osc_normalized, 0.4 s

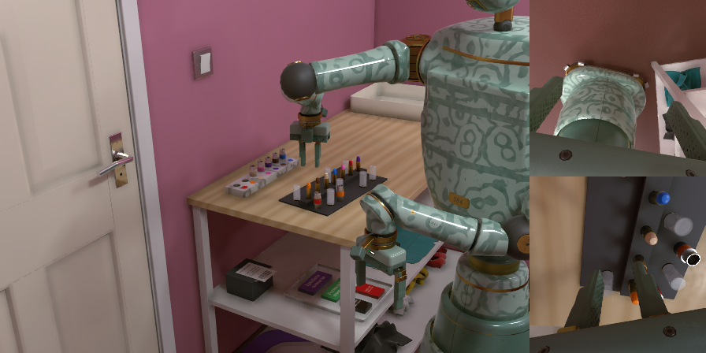R 170 -542 110, 0 0 -100, -63 77 0, 31. L 385 -5 17, 0 0 -100, 0 -100 0, 110. Base. Camera 1239 897 801, -49 -78 -38, -84 55 -4

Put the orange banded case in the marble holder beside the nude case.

[-0.195, 0.450, -0.150, 0.000, 0.000, 0.000, 0.43, 0.000, 0.000, 0.000, 0.000, 0.000, 0.000, -1.00, 0.000, 0.000, 0.000]
